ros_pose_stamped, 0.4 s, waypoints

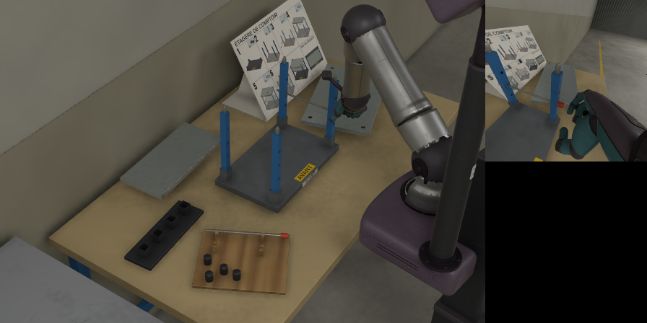R 558 -310 200, 45 7 -89, 15 -99 -1, 15, tips 17 26 107, 17 69 107, 6 43 74, -10 41 66, -22 39 59. Base. Camera -528 1251 1564, 53 -56 -63, -73 -69 0
pose: {position: {x: 0.5575, y: -0.3103, z: 0.1995}, orientation: {x: -0.970, y: -0.070, z: -0.232, w: 0.021}}
gripper: {position: 0.0154}
thumb: {thumb_x: 0.0172, thumb_y: 0.0255, thumb_z: 0.1066}
index: {index_x: 0.0171, index_y: 0.0689, index_z: 0.1074}
middle: {middle_x: 0.0058, middle_y: 0.0430, middle_z: 0.0739}
ring: {ring_x: -0.0100, ring_y: 0.0406, ring_z: 0.0658}
little: {little_x: -0.0217, little_y: 0.0392, little_z: 0.0592}
base: {forward: 0.0000, left: 0.0000, turn_left: 0.000}

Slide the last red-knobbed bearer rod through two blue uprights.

pose: {position: {x: 0.5576, y: -0.3087, z: 0.2000}, orientation: {x: -0.970, y: -0.070, z: -0.232, w: 0.019}}
gripper: {position: 0.0157}
thumb: {thumb_x: 0.0173, thumb_y: 0.0255, thumb_z: 0.1063}
index: {index_x: 0.0172, index_y: 0.0694, index_z: 0.1076}
middle: {middle_x: 0.0057, middle_y: 0.0431, middle_z: 0.0741}
ring: {ring_x: -0.0100, ring_y: 0.0406, ring_z: 0.0656}
little: {little_x: -0.0212, little_y: 0.0386, little_z: 0.0583}
base: {forward: -0.0048, left: 0.0730, turn_left: 0.000}
